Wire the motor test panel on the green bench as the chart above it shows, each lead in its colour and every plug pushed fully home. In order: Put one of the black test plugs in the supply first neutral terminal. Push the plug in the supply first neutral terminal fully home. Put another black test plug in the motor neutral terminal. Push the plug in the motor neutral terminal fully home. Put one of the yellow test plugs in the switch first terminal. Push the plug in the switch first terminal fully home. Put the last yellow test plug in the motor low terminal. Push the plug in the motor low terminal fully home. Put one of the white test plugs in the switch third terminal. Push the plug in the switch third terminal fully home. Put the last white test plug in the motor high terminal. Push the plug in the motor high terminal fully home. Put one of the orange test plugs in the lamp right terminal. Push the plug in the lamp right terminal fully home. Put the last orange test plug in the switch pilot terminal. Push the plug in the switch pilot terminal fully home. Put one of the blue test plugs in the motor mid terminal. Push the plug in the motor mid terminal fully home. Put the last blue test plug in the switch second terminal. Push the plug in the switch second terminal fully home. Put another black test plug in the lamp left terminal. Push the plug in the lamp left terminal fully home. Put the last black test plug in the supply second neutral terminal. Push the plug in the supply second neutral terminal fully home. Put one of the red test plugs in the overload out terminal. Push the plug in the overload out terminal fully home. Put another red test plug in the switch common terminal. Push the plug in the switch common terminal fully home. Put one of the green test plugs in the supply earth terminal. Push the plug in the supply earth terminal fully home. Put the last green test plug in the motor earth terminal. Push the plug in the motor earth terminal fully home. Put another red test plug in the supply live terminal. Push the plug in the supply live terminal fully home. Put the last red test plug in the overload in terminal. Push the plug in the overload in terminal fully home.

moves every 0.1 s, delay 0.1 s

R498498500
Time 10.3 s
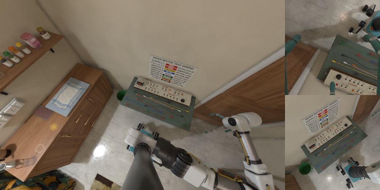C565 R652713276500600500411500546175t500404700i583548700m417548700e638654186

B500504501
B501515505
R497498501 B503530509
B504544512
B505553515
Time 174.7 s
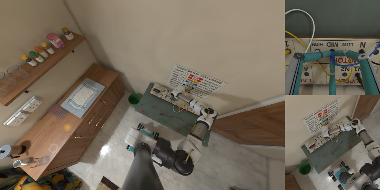C565 R599791369503600504446498584008t500490699i508505699m490506700e617672288

R499506498t500518493i478487490m524486489
R499507497t500519493i475485488m526484487
R499509497t500520492i474484487m527483486
R499511497
R499512497m527484487
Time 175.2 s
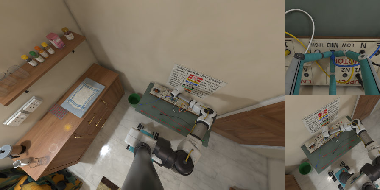C565 R599792369503600505446497584005t500492698i507505699m491505699e618673288

R499513497
R498511497
hold
R498511497
hold
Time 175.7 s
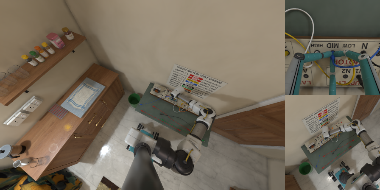C565 R599793370503600505446497584005t500492698i507505698m491505699e618675289

hold
R498505498t500510496i487492494m514492494
R498500499t500499500i500500501m500500501e499497501
R498499499i501500500m499500500
R498498499t500499500i501501500m499501500
R497490499t500498500i501501499m499501499
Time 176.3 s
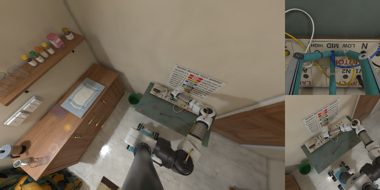C565 R599793369503600505446498584009t500490698i509506699m489507700e617674288

R496478499t500498500i502501500m499501500
R492464499t500493501i506503501m495503500
R486455498500501500500t500493501i507503501m495503500
R473450496500505503500t500494501m496502500e508471497
R459452495499511506500
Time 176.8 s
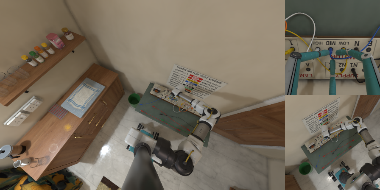C565 R595781368503600505446497584023t500483699i515509699m484510699e619668287

R448462493497518509500
R441475493496523512500t500499500
R441488493494527514500
R444497494493530516500e495510504
R449503494490532517500e494515504
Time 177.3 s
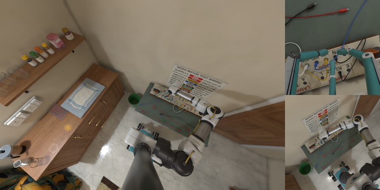C565 R571769365488599502476495597025t500481699i516510699m483510699e620662288

R453507495489533517500e493517505
R457508495487534517500
R459510496485534517500
R460511495483533517500
R461513496481532517500
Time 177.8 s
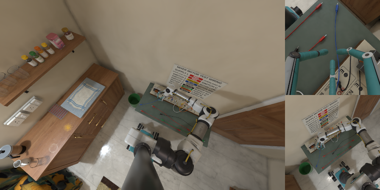C565 R550772363462592496526515595026t500481699i516510699m483510699e617669290

R461514495479531516500e489526503
R461515496478530515500e486526505
R459517495476529514500e483528505
R457519495475527514500e480531505
R454522495475525513500
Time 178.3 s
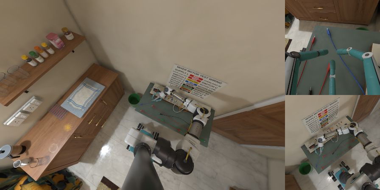C565 R531778361438578491557553563026t500481699i516510699m483510699e611680291

R451525495476523513500
R449528494477520511500
R449530494479517509500
R454531494483513507500
R461530495488509505500
